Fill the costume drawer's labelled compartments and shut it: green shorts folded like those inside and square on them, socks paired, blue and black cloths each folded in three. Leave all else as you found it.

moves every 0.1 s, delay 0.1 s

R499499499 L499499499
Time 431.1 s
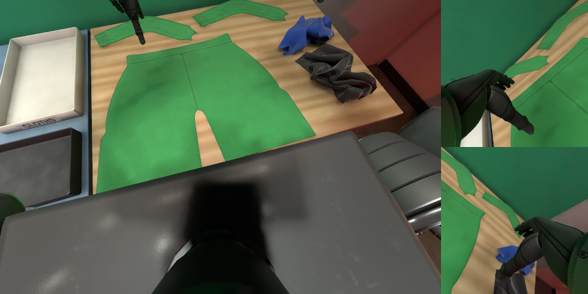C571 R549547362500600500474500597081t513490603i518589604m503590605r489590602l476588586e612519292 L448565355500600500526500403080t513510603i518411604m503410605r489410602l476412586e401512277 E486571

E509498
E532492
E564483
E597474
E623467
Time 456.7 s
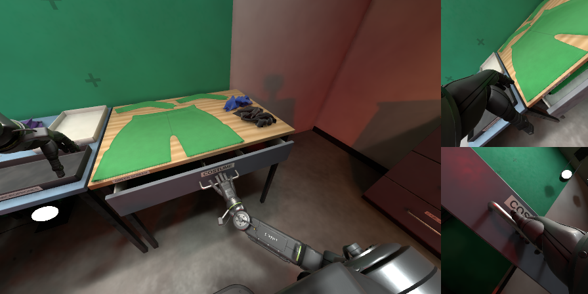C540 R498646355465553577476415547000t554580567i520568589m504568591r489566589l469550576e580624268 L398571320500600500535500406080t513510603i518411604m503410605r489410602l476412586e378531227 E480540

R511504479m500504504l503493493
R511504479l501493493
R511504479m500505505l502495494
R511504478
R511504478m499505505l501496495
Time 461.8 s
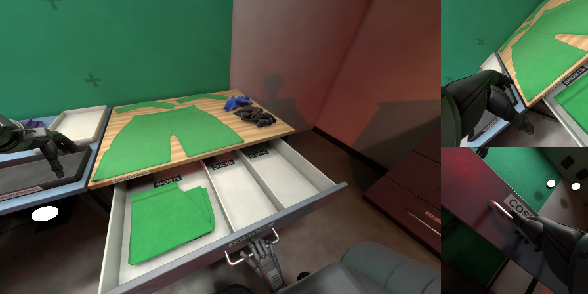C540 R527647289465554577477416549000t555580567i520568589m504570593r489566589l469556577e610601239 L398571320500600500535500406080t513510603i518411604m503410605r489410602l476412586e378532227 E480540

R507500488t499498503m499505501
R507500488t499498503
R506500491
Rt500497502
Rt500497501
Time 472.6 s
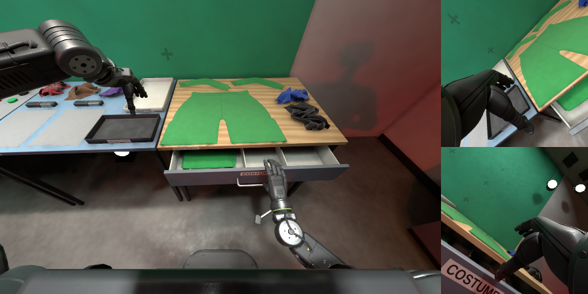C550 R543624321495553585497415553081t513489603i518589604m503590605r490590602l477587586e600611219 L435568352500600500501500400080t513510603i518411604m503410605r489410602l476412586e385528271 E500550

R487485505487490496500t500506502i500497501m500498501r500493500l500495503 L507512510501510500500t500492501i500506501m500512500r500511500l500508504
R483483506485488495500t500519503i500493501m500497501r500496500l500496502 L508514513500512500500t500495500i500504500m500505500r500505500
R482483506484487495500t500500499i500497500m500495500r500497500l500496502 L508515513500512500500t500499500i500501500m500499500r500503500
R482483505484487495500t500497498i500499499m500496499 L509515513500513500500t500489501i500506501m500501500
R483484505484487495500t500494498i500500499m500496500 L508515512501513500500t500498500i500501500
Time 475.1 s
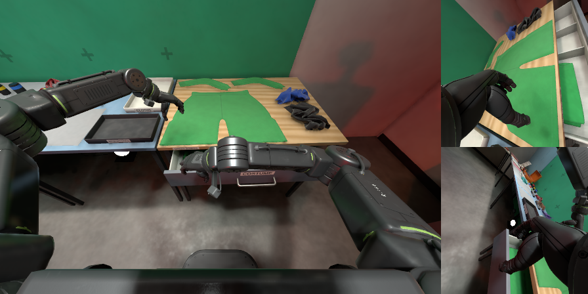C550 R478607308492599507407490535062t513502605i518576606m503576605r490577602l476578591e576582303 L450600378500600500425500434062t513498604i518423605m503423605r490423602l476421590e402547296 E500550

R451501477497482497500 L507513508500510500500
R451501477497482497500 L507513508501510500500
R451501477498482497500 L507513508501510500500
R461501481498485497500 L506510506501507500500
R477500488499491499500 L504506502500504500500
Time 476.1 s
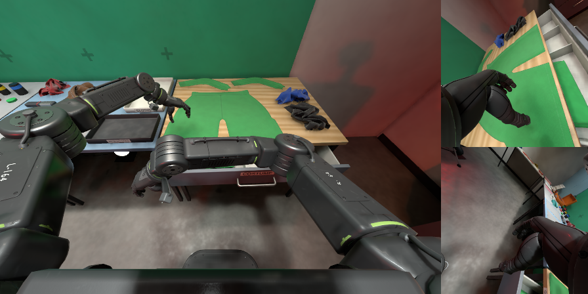C550 R450608294500600500400500499062t513502605i518576606m503576605r490577602l476578591e546578308 L454608383501600500414501449062t513498604i518423605m503423605r490423602l476421590e412555302 E500550

B508503498
B516506495
B524510492
B531513490
B538516488
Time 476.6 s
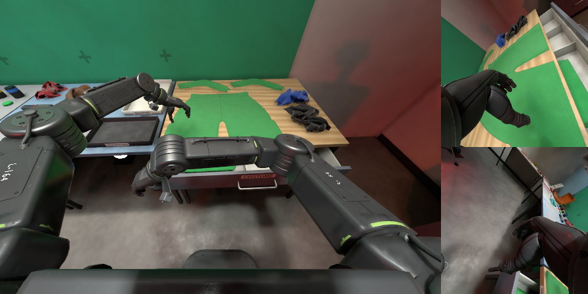C550 R450608295499600500400499499062t513502605i518576606m503576605r490577602l476578591e545578309 L454608383501600500414501449062t513498604i518423605m503423605r490423602l476421590e412555304 E500550

B543518487
B548519485
B551520484
B554521483
B555522482
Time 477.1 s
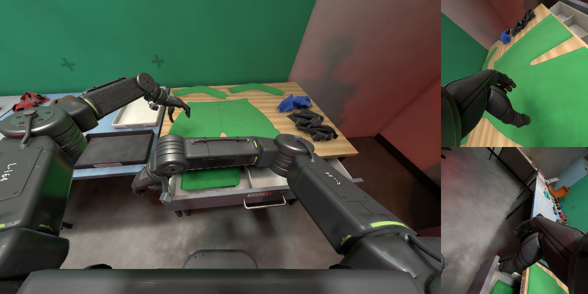C550 R450608295500600500400500499062t513502605i518576606m503576605r490577602l476578591e546578308 L454608383501600500414501449062t513498604i518423605m503423605r490423602l476421590e412555303 E500550

B555522482
B552521483
L501498498 B549520485
B546518486
B541516487
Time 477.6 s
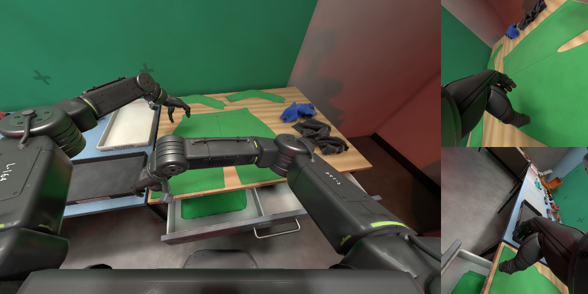C550 R450608294500600500400500499062t513502605i518576606m503576605r490577602l476578591e546578307 L454609383501600500414501449062t513498604i518423605m503423605r490423602l476421590e412555302 E500550

B534514489
B527512491
B520508494
B512505497
hold
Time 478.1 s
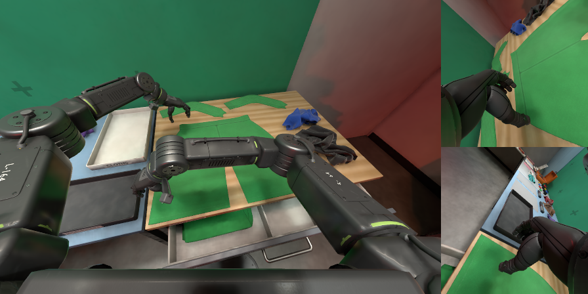C550 R450608294500600500400500499062t513502605i518576606m503576605r490577602l476578591e546578307 L454608382501600500414501449062t513498604i518423605m503423605r490423602l476421590e412554301 E500550

hold
hold
hold
hold
hold
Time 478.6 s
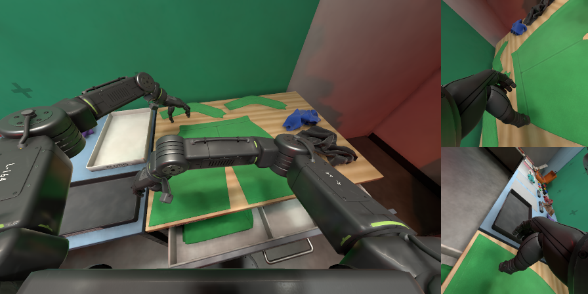C550 R450608295500600500400500499062t513502605i518576606m503576605r490577602l476578591e546578308 L454608383501600500414501449062t513498604i518423605m503423605r490423602l476421590e412555303 E500550

hold
hold
E503503
E516519
E533539
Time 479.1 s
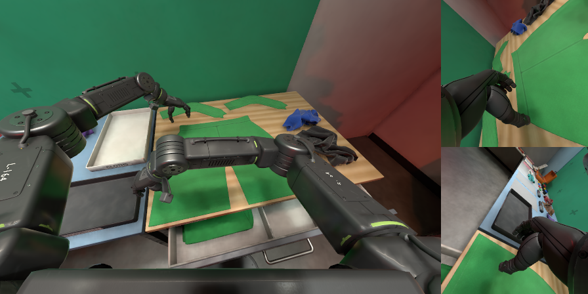C550 R450608294500600500400500499062t513502605i518576606m503576605r490577602l476578591e546578308 L454608383501600500414501449062t513498604i518423605m503423605r490423602l476421590e412555302 E500550

E542550
E534541
hold
hold
hold
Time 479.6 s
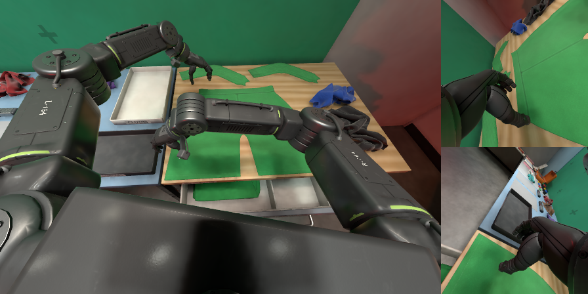C561 R461605305500600500401500515062t513502605i518576606m503576605r490577602l476578591e558574303 L479605391501600500407501464062t513498604i518423605m503423605r490423602l476421590e425551319 E509561

hold
hold
hold
R501512498500499500500 L501512498500501500500
R501525498500498500500 L500524498
R502534497500497500500 L500533498500502501500
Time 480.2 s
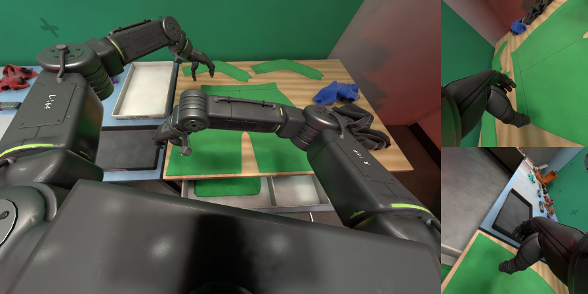C562 R462607305500600500401500516062t513502605i518576606m503576605r490577602l476578591e558575302 L481607392501600500406501465062t513498604i518423605m503423605r490423602l476421590e426552320 E510562

R501535497500496500500 L500534498
R502535496500496500500 L501535498501502501500
R502533497501497500500 L500533498501502500500
R501527498501498500500 L500526498
R501519498 L500518498
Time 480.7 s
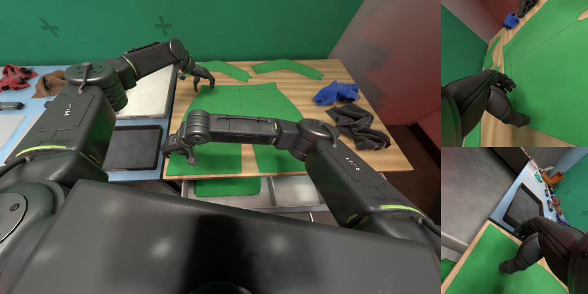C562 R462623304500600500401500510062t513502605i518576606m503576605r490577602l476578591e559583298 L480623392500600500405500468062t513498604i518423605m503423605r490423602l476421590e429561320 E510562

R501513499 L500512498
R501511499 L501510498
R501511499 L501510499
R501510499 L501510499
R501507499 L501507498
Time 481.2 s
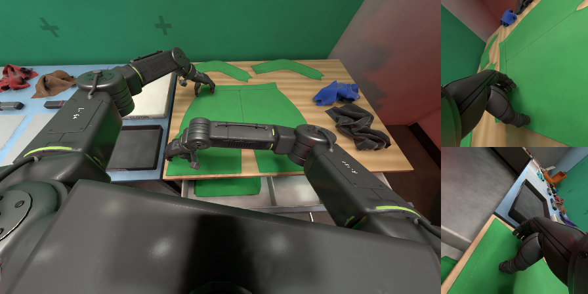C562 R462630304500600500400500510062t513502605i518576606m503576605r490577602l476578591e559586297 L480629392500600500405500468062t513498604i518423605m503423605r490423602l476421590e431565320 E510562

R500503499500500500500
hold
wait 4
R501499498 L501498498
R502499498
L501498498
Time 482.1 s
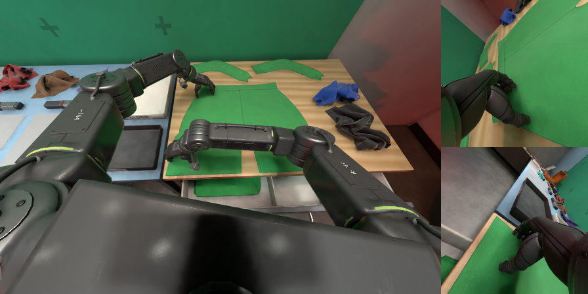C562 R462631304500600500400500510062t513502605i518576606m503576605r490577602l476578591e559587296 L480631391500600500405500468062t513498604i518423605m503423605r490423602l476421590e432566319 E510562

R501499499
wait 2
R501501499 L501500498
R501502499 L501501498
R501503499 L501502498
L500502499
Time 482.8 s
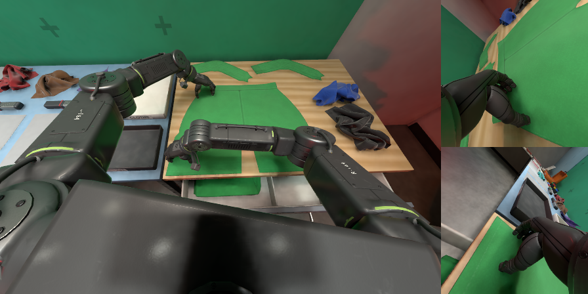C562 R462631304500600500400500510062t513502605i518576606m503576605r490577602l476578591e560587296 L481631391500600500405500468062t513498604i518423605m503423605r490423602l476421590e432567319 E510562

R500502499
hold
R501501499m500501500 L501500498
R501501499i500501500
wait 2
R501502499
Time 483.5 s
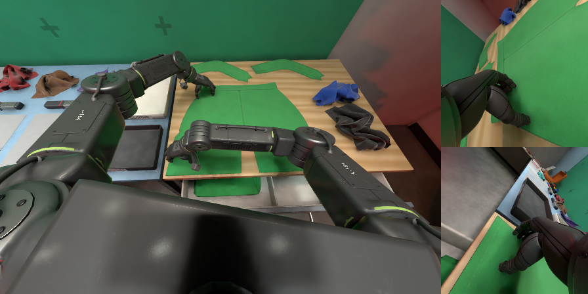C562 R462632304500600500400500510062t513502604i518576606m503576605r490577602l476578591e559588296 L480632391500600501405500468062t513498604i518423605m503423605r490423602l476421590e433567320 E510562

R501503499 L500501499
Rm501501501 L500502499
Ri500501499
Lt499500500
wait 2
Rt500503500i500495501m500498501r500498500l500497501 L501501499t500496500i500504500m500503500r500503500l500502501
R502503499t500505500i500492501m500495500r500495500l500495501 L502501499t500494500i500506500m500505500r500505500l501504501
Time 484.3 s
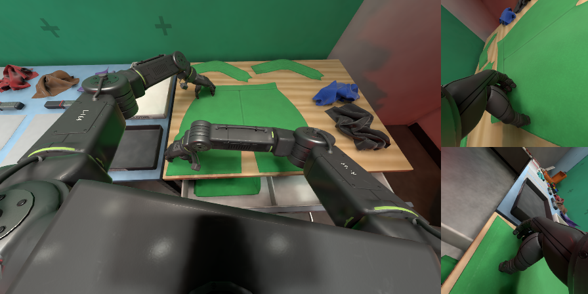C562 R462632305499600501400499510062t513502604i518577605m504576605r490577602l476578591e560588296 L480632392500600501405501468062t513498604i518423605m503423605r490423602l476421590e433567320 E510562

R503503499 L503501499i500506500r500505500
R504503498t500505500i500495500m500495500r500495500l500495500 L503501499t500494500i500506500m500505500r500505500l500505501
R505503498t500506500i500496500m500495500r500495500l500495500 L503501500t499494500i500506500m500505500r500505500l500506500
R505503498i500495500m500495500r500495500l500495500 L504501500i500506500m500505500r500505500
R505503499t500506500i500495500m500495500r500495500l500495500 L504501500t499494500i500505500m500505500r500505500l500504500
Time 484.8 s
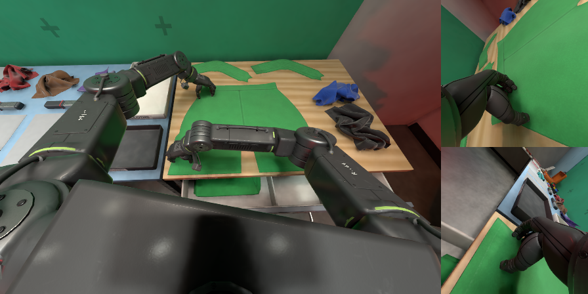C562 R463632304499600501400499510053t512506604i518570605m503572605r490570602l477570592e560588296 L481632392500600501405500468052t513494604i518431605m503428605r490430602l477429592e434567320 E510562

R505503499i500495500m500495500r500495500l500495500 L504501500i500505500m500505500r500505500l500505500
R505503499t501505500i500495500m500495500r500495500l500495500 L504501500t499494500i500505500m500505500r500505500l500505500
R505503499t500505500i500495500m500495500r500495500l500495500 L504501500i500505500r500505500l500505500
R505503499t500505500i500495500m500496500r500495500l500495500 L504501500t499495500i500504500m500504500r500505500l500505500
R505503499t500505500i500495500m500496500r500495500l500495500 L504501500t499494500i500504500m500504500r500505500l500505500
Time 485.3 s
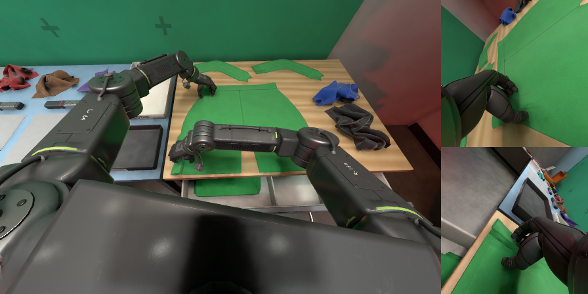C562 R465632304500600500400500510041t512511604i518565605m503565605r490563602l476562592e562588296 L483632392500600500405500468043t514491604i517437605m503434605r490438602l477436592e436568321 E510562

R505503499i500495500m500496501r500495500l500495500 L504501500i500504500m500504500r500505500l500505500
R505503499t501504501i500494500m500496501r500495500l501495500 L504501500t499494500i500504500m500504500r500505500l500505500
R505503498t501504500i500494500m500495500r500495500l501494500 L504502500t499494500i500504500m500504500r500505500l500505500
R505503498t501505500i500494500m500495500r500495500l500494500 L504502500t499494500i500504500m500504500r500505500l500505500
R505503498t501505500i500494500m500495500r500495500l500495500 L504502500t498493499i500504500m500504500r500505500l500505500
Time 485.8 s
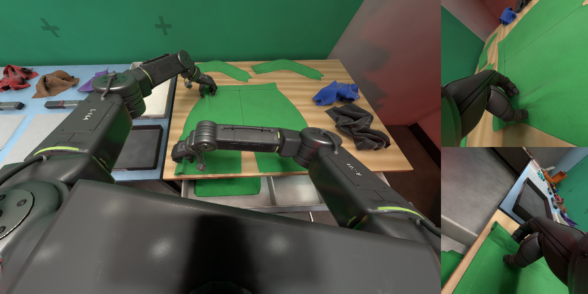C562 R466632304500600501400499510029t512517605i517559606m503560605r490555602l477554592e564588296 L485632393500600500405500468035t514488605i517443605m503440605r490446602l477444592e438568321 E510562

R505503499t501504500i500494500m500495500r500494500l500495500 L504502500i500504500m500504500r500505500l500505500
R505503499t501505500i500493500m500495500r500494500l500494500 L504502501500500500500t498498499i500504500m500504500r500505500l500505500
R505504499t501505500i500493499m500495500r500494500l500494500 L504501500t498499500i500504500m500504500r500505500l500505500
R506504498t501505500i500493499m500495500r500494499l500494500 L504501500i500504500m500504500r500505500l500505500
Rt501505500i500493500m500495500r500493499l500495500 L504501500i500504500m500504500r500506500l500505500
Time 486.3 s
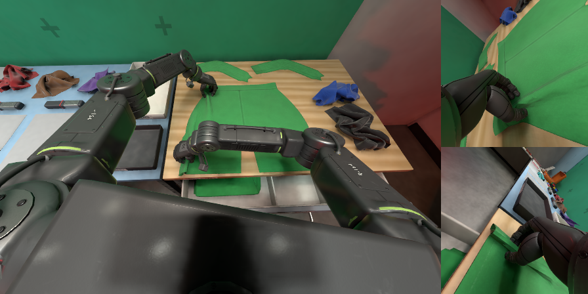C562 R468632304499600501400499510016t511523604i517551606m503553605r490547603l476545592e565588296 L486632394500600500405500468027t514487604i517449605m503446605r490453602l477452592e440568321 E510562

R505503499t501505500i500495500m500495500r500494499 Li500504500m500504500r500506500l500505500
R504503499t501506500i500494500m500495500r500494500 L503502500i500504501m500504501r500506500l501505500
Rt502507500i500494499m500495500 Li500504501m500504501
Rt502508500i500494499m500494500 L501502499i500505500m500505500
R502504499t502503499i500496499m501494500 Li500506499m500505500
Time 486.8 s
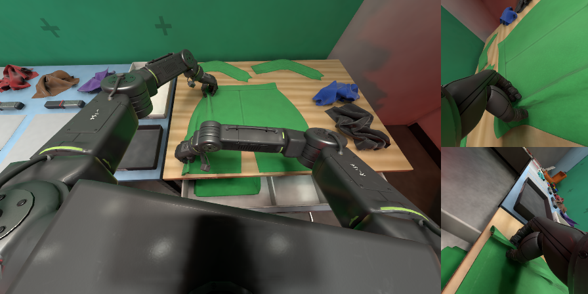C562 R469631304500600501400500510006t511526605i518544606m503546606r489541603l476540592e566588296 L487632394500600500405500468021t514488605i517456606m503452605r489461603l477459592e442568322 E510562

Ri500498499m501493499 Lm500506500
Rt503516496i499493498m501497498 Lm500505500
Rt505532488i498486494m500494496 Lm500505500
Rt507544477i498480489m501491494 Lt500485498i500501499m500502499
Rt508544473i497477487m501489493 Lt501470493i499509496m501505497
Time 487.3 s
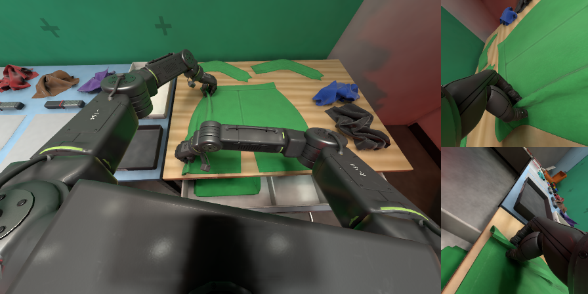C562 R469631304500600501400500510001t511529605i518542605m503542606r489539603l476540592e566587296 L487632394500600500405500468014t514488605i517463604m503459605r490462602l477460592e442568321 E510562

Rm502488493 Lt503457483i498516490m501509494
Lt503459480i497517489m501510494
Rt508542474r502494497 Li497519488
Lt504463480m501509496
Lt504462480m501510496
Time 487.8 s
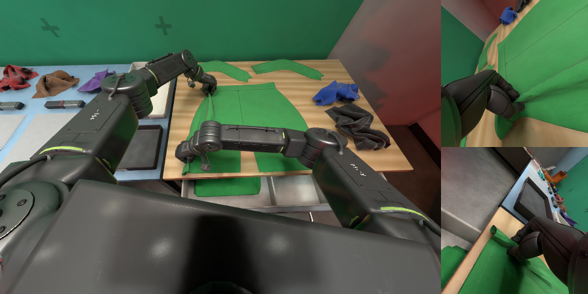C562 R469632304500600501400500510000t511531605i518542606m505543606r490539603l476540592e566587295 L487632394500600500405500468000t515475604i518462604m503462603r490462602l477460592e442568321 E510562

Lm501510495
Lt504461479
R501502498 L500500499m501510494
R502498498 L501497498
R503493498 L502493498e498493502
R503488498 L503490498
R503485498 L503487498
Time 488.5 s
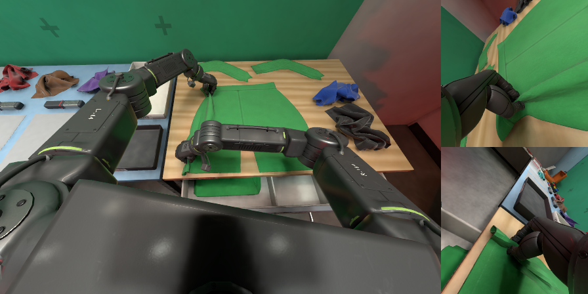C562 R470631304500600500400500510000t511531605i518542606m505543606r490538602l476540592e567587295 L488631393500600500405500468000t515475604i518462604m504463604r490462603l477460592e441567321 E510562

R503484498 L503487497
R504483499 L503487497
R507482499e507488505 L503489498
R511481499 L504489498
R513480499 L504489498
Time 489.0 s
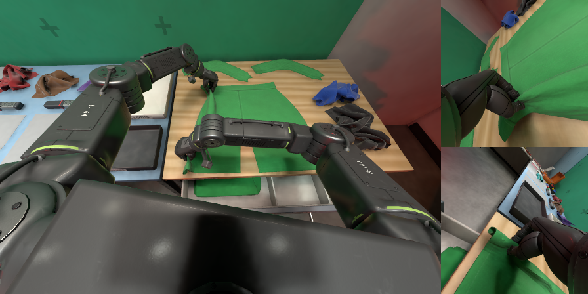C562 R471623303500600500400500510000t511531605i518542606m505543606r490538602l476540592e569584297 L489626393500600500405500468000t515474604i518462604m504463604r490462603l477460592e439564322 E510562

R514479499 L504488498
R514479500 L505489498
R514479500 L505489499
R513479499 L505489499
R514480499 L505489499
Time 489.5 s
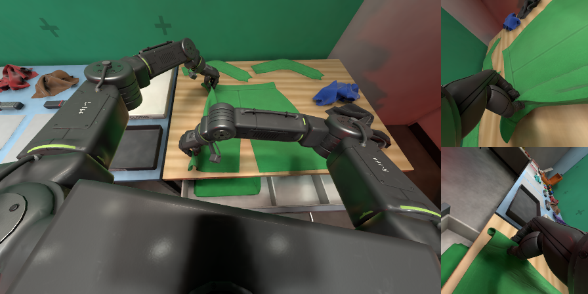C562 R477614304500600500400500510000t511531605i518542606m505543606r490537602l476540592e574578298 L491622393500600500405500468000t515474604i518461604m504463605r490462603l477460592e438561322 E510562

R516483499500499500500 L505490498
R519486500500498500500 L506491498500499500500
R520488500 L507492498
R521489500500498500500 L508492499
R521489500500498500500 L507492499500499500500
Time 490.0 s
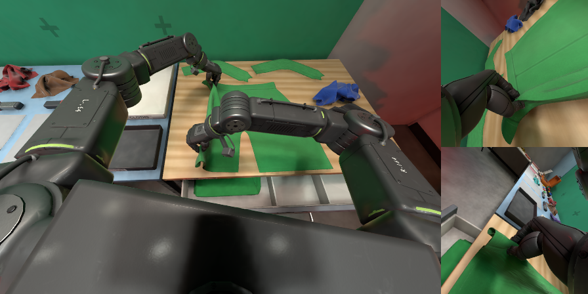C562 R485607304500600500400500508000t511531605i518542606m505543606r491537602l476540592e581574297 L493618393500600500405500468000t516473604i518461605m504462605r490462603l477460592e439559322 E510562

R521489500500498500500 L507492499
R520489499500498499500 L507492498500499500500
R520489500500498499500 L507492498500499500500
R520489500500497499500 L507492498500498500500
R519489500 L506493499
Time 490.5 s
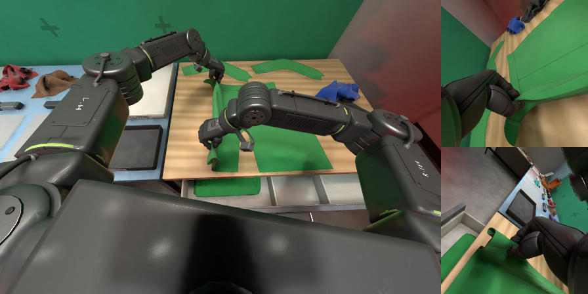C562 R494602305500600501400500505000t511531605i518542606m505543606r491536601l476540592e589571294 L496614393500600500406500466000t516473604i518460605m504463605r490462603l477460592e440557323 E510562

R513492499 L504495499
hold
hold
hold
hold
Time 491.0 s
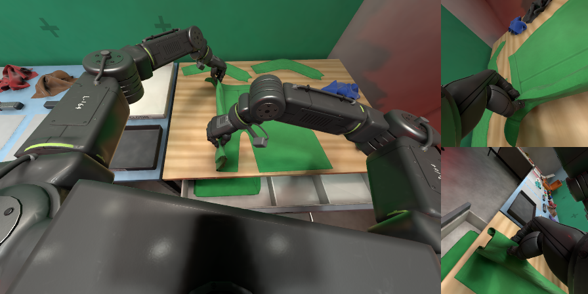C562 R499599305500600501400500503000t511531605i518542606m505543606r491536601l476540592e594569292 L498613394500600500406500465000t516473604i518460605m504463605r490462603l477460592e441556323 E510562

R500500499
hold
R499500499
hold
hold
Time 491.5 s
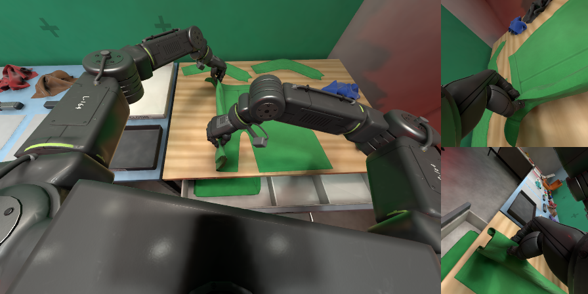C562 R499599305500600500400500503000t511531605i518542606m505543606r491536601l476540592e594569292 L498613394500600500406500465000t516473604i518460605m504463605r490462603l477460592e441556323 E510562

hold
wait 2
B500499500
B501493500
L500499498 B504481500
B508466500
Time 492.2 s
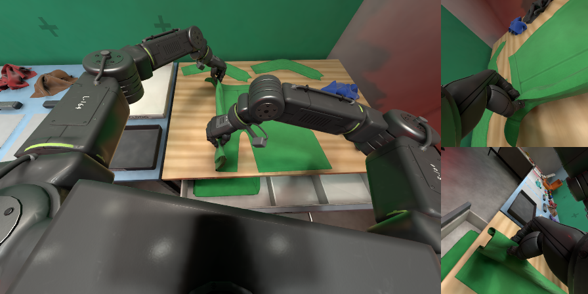C562 R499599305501600500400501503000t511531605i518543606m505543606r491536601l476540592e594569293 L498613394500600500406500465000t516473604i518460605m504463605r490462603l477460592e442556323 E510562

R506500499500500501500 B510454501
B512446501
B513442501
B513442500
B512445500
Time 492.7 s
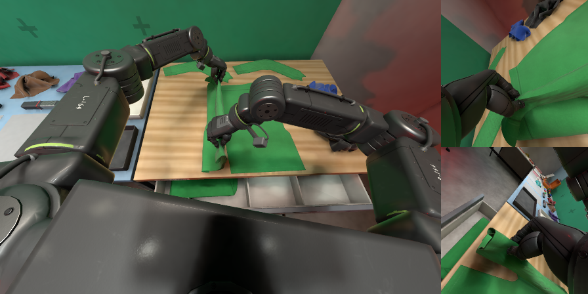C562 R499599305500600500400500503000t511531605i518543606m505543606r491536601l476540592e590569292 L498613394500600500406500465000t516472604i518460605m504463605r490462603l477460592e437556323 E510562

B511450501
B509459501
B506472500
B503486500
hold
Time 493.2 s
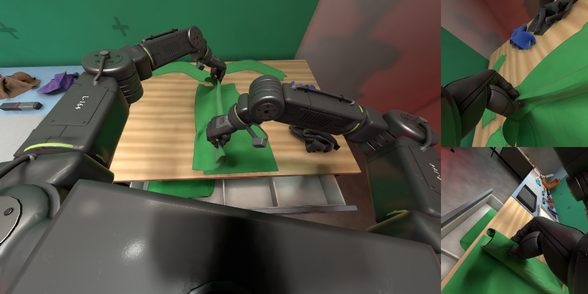C562 R498599305499600500400499503000t511531605i518543606m505543606r491536601l476540592e591569292 L497613393500600500406499465000t516472604i518460605m504462605r490462603l477460592e438556323 E510562

hold
hold
hold
hold
hold
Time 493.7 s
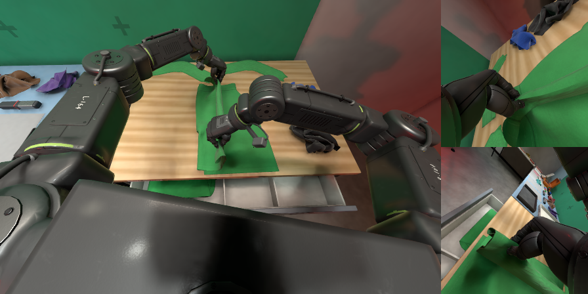C562 R499599305500600500400500503000t511531605i518543606m505543606r491536601l476540592e594569292 L498613393500600500406500465000t516472604i518460605m504463605r490462603l477460592e441556323 E510562

hold
hold
hold
hold
hold
R508502499 L502500498
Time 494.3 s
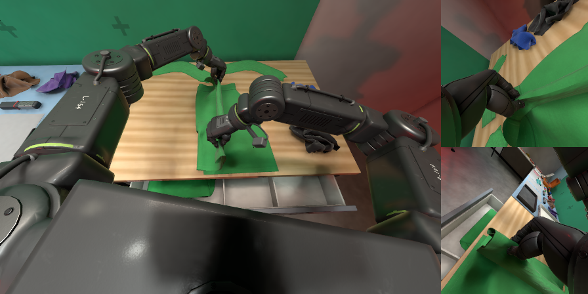C562 R499599305500600500400500503000t511531605i518543606m505543606r491536601l476540592e594569292 L498613393500600500406500465000t516472604i518460605m504463605r490462603l477460592e441556323 E510562

R515506500500499500500 L503501498
R521508500500498500500 L504502499500499500500
R522508500500498500500 L505502499
R522508500500498500500 L504503499
R522509500 L504503499500499500500
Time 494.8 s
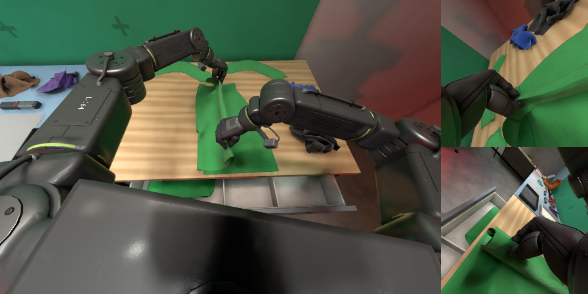C562 R506602305500600500400500501000t511531605i518543606m505543606r491536601l476540592e599570288 L499614394500600500407500464000t516472604i518460605m504463605r490462603l477460592e442557323 E510562

R522509500500498499500 L504503499
R522509500 L504502498
R521508500500498500500 L504502498500499500500
R521508501500498500500 L504503499
R521508500 L504503499
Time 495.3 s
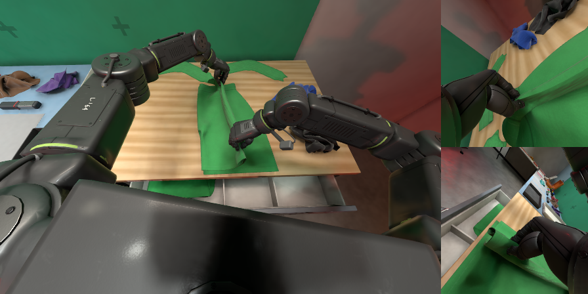C562 R516606306500600500400500498000t511531605i518543606m505543606r491536601l476540592e606571281 L501616394500600500407500463000t516472604i518460605m504463605r490462603l477460592e444558323 E510562

R521509500500498499500 L504503499501499500500
R520512500 L505505499
R518515500500498500500 L505507499
R517517499500497500500 L505508499500499500500
R517518499500497500500 L505509499500498500500
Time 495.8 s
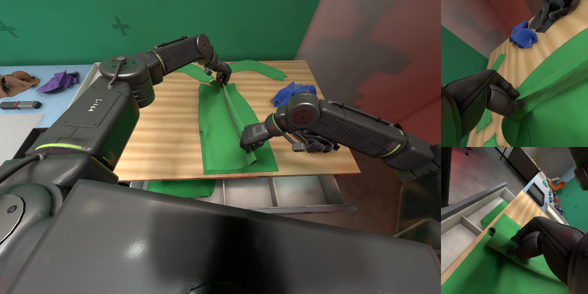C562 R525612307500600500400500495000t511531605i518543606m505543606r490537602l476540592e612572274 L503618394500600500407500462000t516472604i518460605m504463605r490462603l477460592e447560323 E510562

R517518500500497499500 L506509498
R517518500500498499500 L505509498500498500500
R516518499500497500500 L505509499
R516517499 L505508499
R511511499500498500500 L504506498500499500500
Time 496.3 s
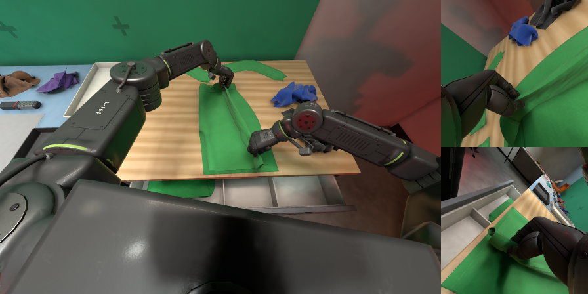C562 R533621307500600500400500490000t511531605i518542606m505543606r490537602l476540592e615574269 L506623394500600500408500460000t516472604i518460605m504463605r490462603l477460592e450562323 E510562

R505505499 L501502498
hold
hold
hold
R491492498500501499500 L496495498
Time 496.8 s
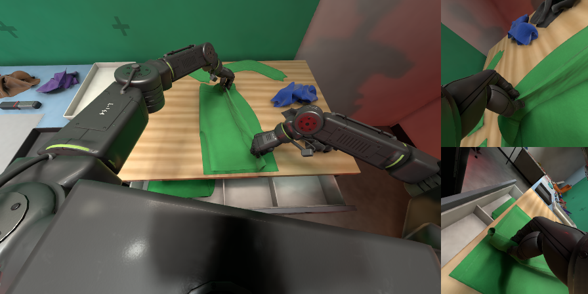C562 R535623307500600500401500489000t511531605i518542606m505543606r490537602l476540592e616575267 L507624394500600500409500459000t516472604i518460605m504463605r490462603l477460592e452563322 E510562

R483484497500502500500 L492491498500501500500
R477479496500503500500 L489488498
R475478496e493494516 L488487498
R476478496500502500500 L489487498501501500500
R476479496500502500500 L489487498
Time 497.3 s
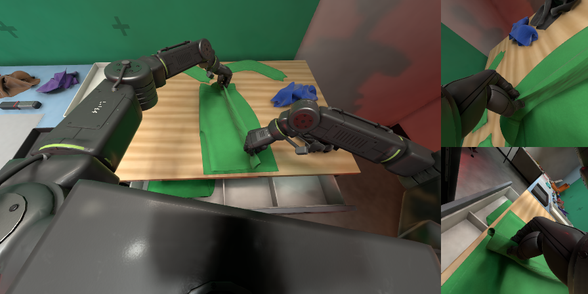C562 R527616306500600500400500491000t511531605i518542606m505543606r490537602l476540592e613574271 L504621394500600500408500460000t516472604i518460605m504463605r490462603l477460592e448561323 E510562

R476479496500503500500 L490487498500502500500
R476479496 L490488498
R476479495500502500500 L489488498
R476479496500502500500 L489488498500501500500
R475481496500502500500 L488488498500502500500
